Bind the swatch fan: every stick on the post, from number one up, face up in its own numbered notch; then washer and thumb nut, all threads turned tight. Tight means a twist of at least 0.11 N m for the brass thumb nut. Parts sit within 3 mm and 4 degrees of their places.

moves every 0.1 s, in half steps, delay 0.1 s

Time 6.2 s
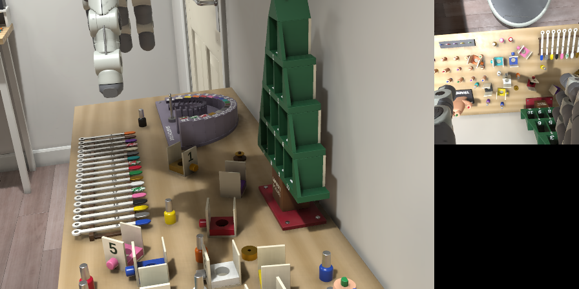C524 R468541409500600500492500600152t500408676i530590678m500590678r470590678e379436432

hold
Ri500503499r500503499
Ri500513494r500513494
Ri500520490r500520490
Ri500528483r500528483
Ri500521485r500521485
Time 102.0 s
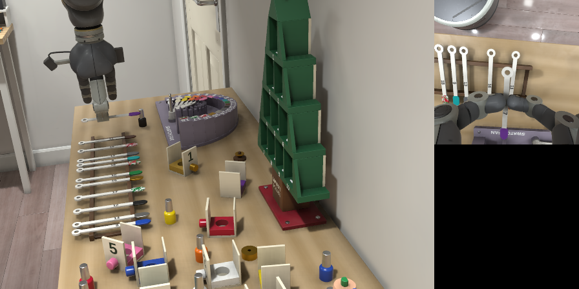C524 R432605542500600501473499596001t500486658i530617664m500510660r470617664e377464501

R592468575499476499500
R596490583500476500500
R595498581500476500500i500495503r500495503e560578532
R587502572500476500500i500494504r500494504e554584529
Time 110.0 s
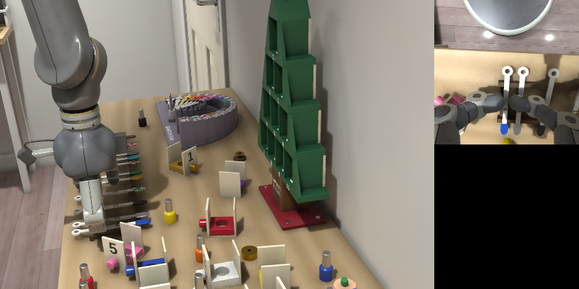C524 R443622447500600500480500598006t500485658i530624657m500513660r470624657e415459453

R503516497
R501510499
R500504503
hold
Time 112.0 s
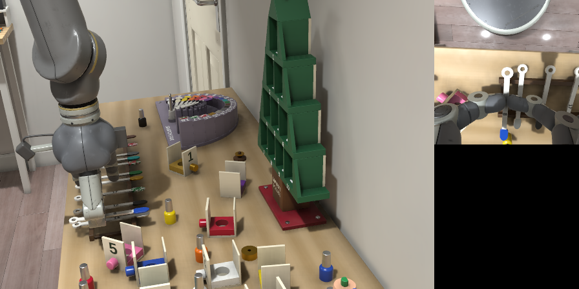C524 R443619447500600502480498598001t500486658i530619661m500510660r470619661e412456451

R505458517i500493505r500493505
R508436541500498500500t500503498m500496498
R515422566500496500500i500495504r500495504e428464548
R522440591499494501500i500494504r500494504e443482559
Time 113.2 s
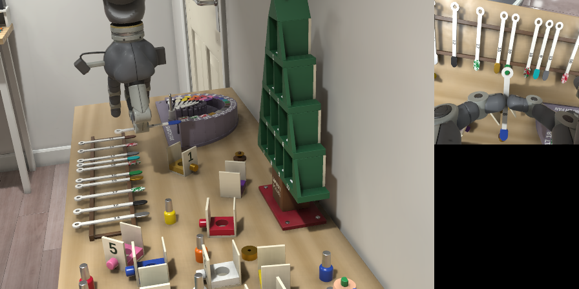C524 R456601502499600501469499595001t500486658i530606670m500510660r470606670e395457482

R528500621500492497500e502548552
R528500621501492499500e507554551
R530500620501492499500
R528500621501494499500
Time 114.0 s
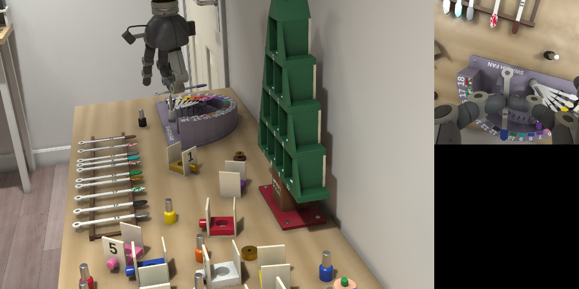C524 R469601559500600499458500591001t500486658i530606670m500510660r470606670e400490506

R520516577501496499500
R515522554
R509524527503498500500
R504520510
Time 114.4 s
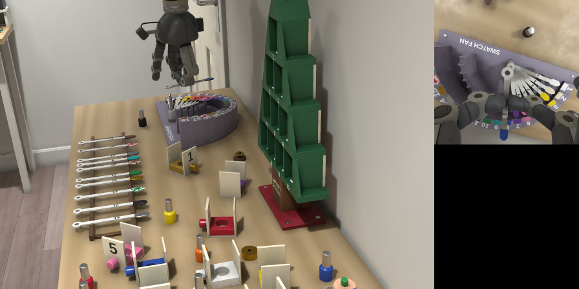C524 R472605574500600499455501589001t500486658i530606670m500510660r470606670e404506510

R503516503
R501512501
R501512499
R500510497
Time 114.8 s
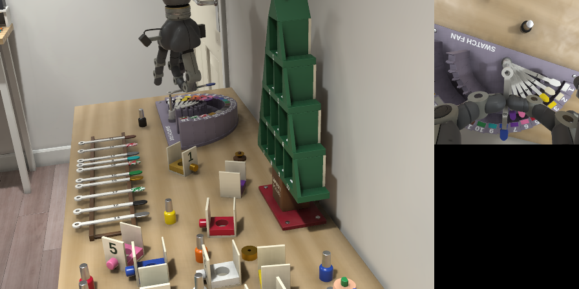C524 R473608575500600500455500589001t500486658i530606670m500510660r470606670e405508510

R501506499
R500502500
hold
hold
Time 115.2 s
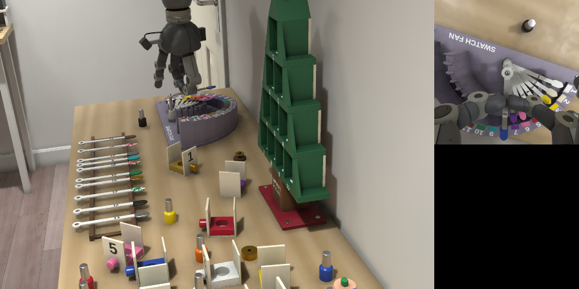C524 R473610574500600500455500589001t500486658i530606670m500510660r470606670e405508510

R500500500
hold
R500502500
R500502500
R500504500
R500504500
R500504500
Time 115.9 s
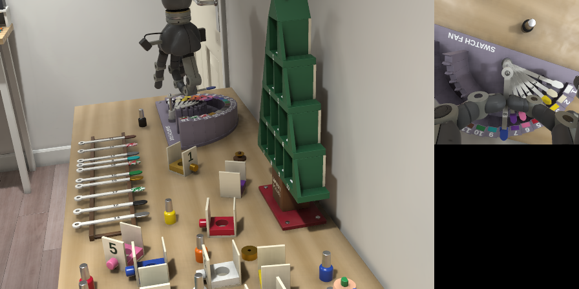C524 R473610574500600500455500589001t500486658i530606670m500510660r470606670e405509510

R500504500
R500504500
hold
hold
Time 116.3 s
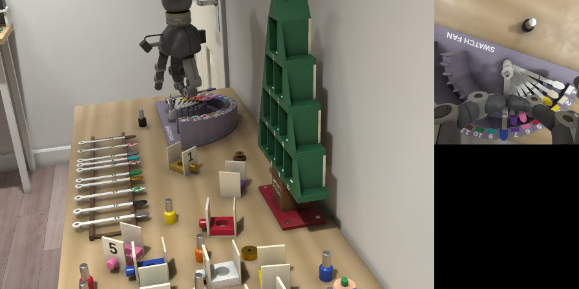C524 R473611574500600500455500589001t500486658i530606670m500510660r470606670e405509510

hold
R500506500
R500514500
R501518499
R500520500
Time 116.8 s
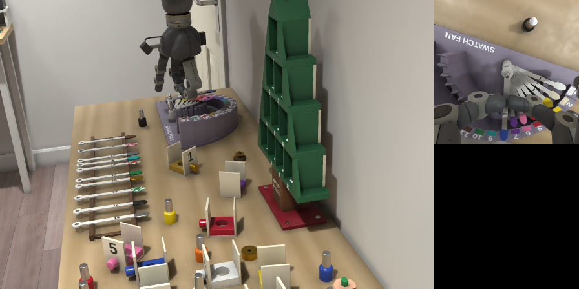C524 R473613574500600500455500589001t500486658i530606670m500510660r470606670e406511510

R499520499
R500518500
R500512500
R500508500
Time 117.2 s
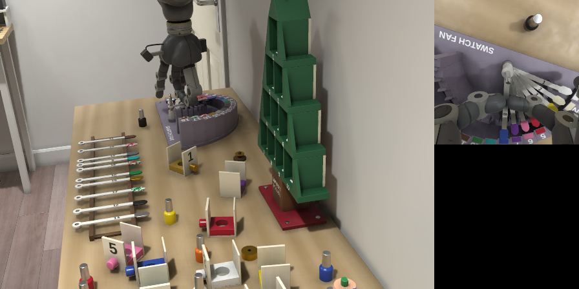C524 R473617574500600500455500589001t500486658i530606670m500510660r470606670e406514510

R500504500
R500504500
R500504500
hold
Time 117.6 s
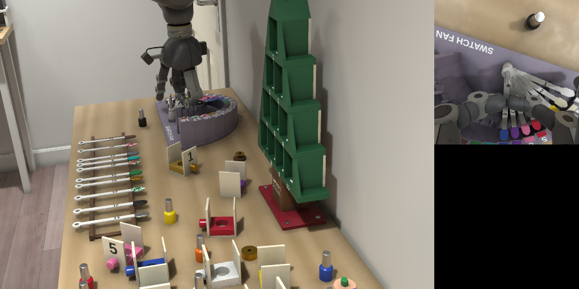C524 R473619574500600500455500589001t500486658i530606670m500510660r470606670e406514510

hold
Rt500502499i500499500m500497499r500499500
Rt500501500m500499500
R500500500500502500500t500499500i500501500m500501500r500501500
R500496500t500498500i500501500m500502500r500501500
R500478500
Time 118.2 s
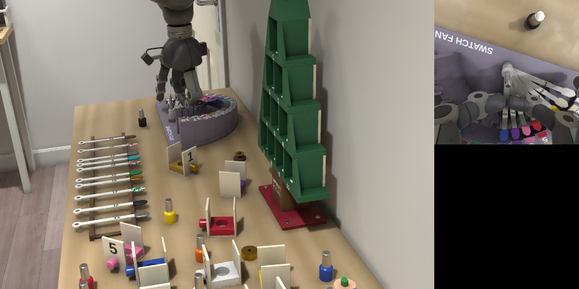C524 R473618574500600500456500590002t500486658i530607670m500511660r470607670e406514510

R499456499i500507495m500502500r500507495e487472504
R497434497i500512491r500512491e483456502
R493430490i500514490r500514490e483444497
R484450474499504499500i500510492r500510492e478430494
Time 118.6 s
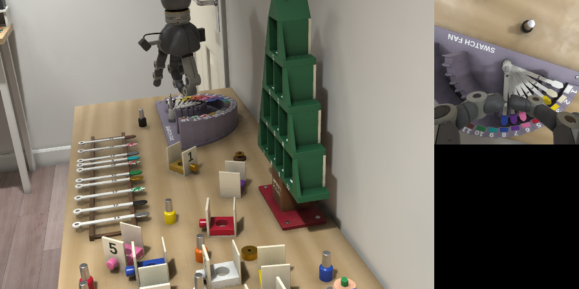C524 R472606574500600501456499590005t500485658i530617663m500513660r470617663e403504510

R469478455499506501500i500507495r500507495e469424490
R457494439499508501500
R450498423499508499500i500502498r500502498
R442498414500510500500
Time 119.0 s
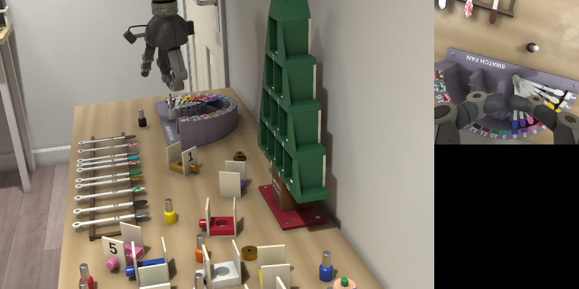C524 R465603563500600500460500592005t500485658i530624657m500513660r470624657e398491508

R435498407499512501500i500501499r500501499
R433502404499512501500
R434502403499510501500
R434500403497510503500e464442468
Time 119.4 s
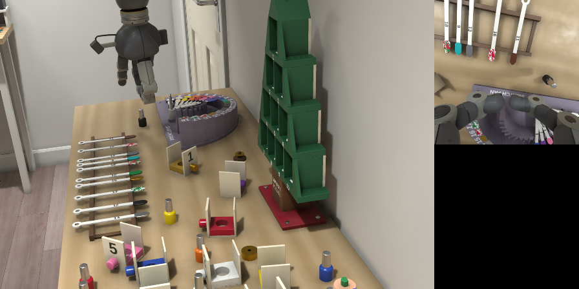C524 R449603540501600501469499595005t500485658i530625656m500513660r470625656e387468499

R433500404497512503500
R435508407499512501500
R441518413497510500500
R453544429497508500500
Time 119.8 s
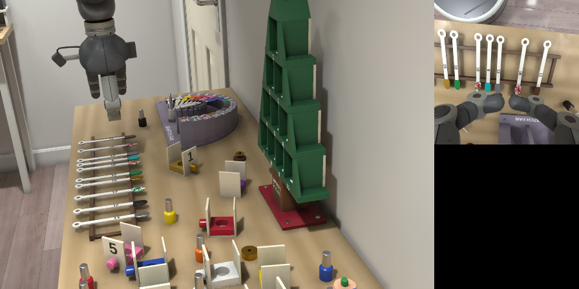C524 R435605519501600501477499597005t500485658i530625657m500513660r470625657e382457491

R465574451499506501500
R481578471
R492562488e529536522
R497534497
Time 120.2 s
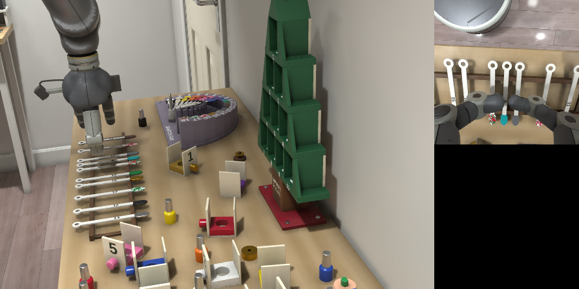C524 R430620512500600500480500598005t500485658i530625657m500513660r470625657e388463494

hold
R500500500
hold
hold
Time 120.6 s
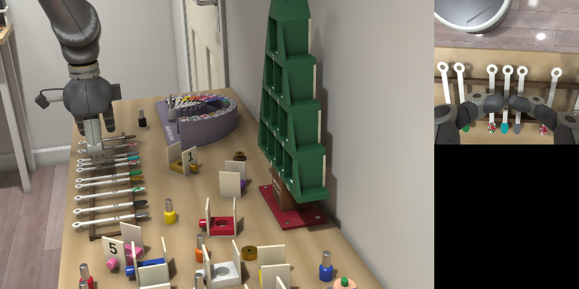C524 R430622512500600500480500598005t500485658i530625657m500513660r470625657e389464494

hold
R501508499
R501514499503500500500
R500514500
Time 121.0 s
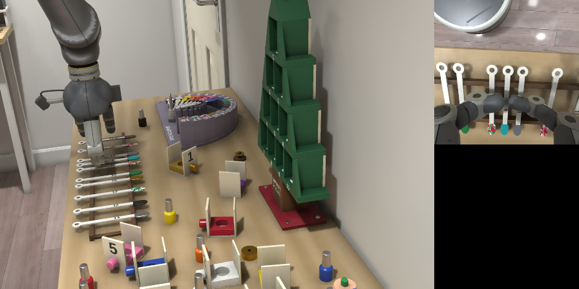C524 R430623512500600501480499598005t500485658i530625657m500513660r470625657e390465494

R501510499
R500506500
hold
hold
hold
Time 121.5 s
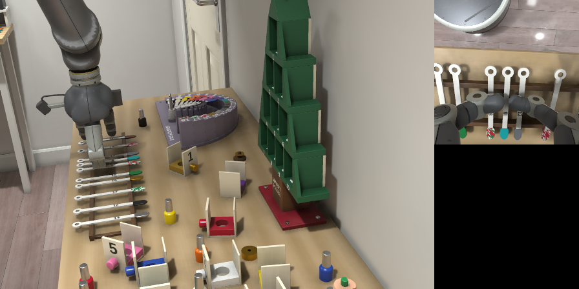C524 R430624512500600501480499598005t500485658i530625657m500513660r470625657e392466494

Rt500504500m500496500
Rm500495500
Rt500504500m500495500
Rt500499500m500499499
Rt500500499i500497502m500498498r500497502
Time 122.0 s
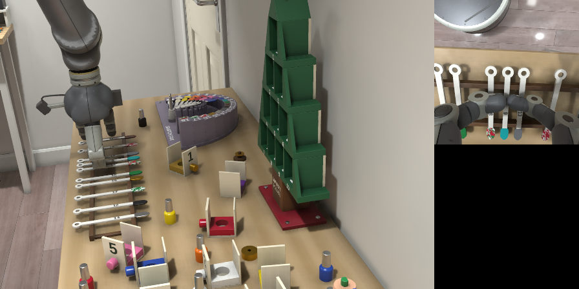C524 R430624512500600501480499598001t500487658i530625657m500511661r470625657e392466494

R500494500i500496503r500496503
R500486500i500496503r500496503
R500474500i500498502m500499499r500498502
R499468501
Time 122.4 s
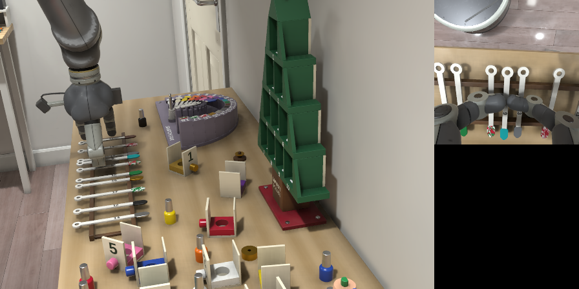C524 R430623512500600501480499598001t500486658i530621659m500511660r470621659e391465494

R500478500
hold
R500500500i500499501r500499501
hold
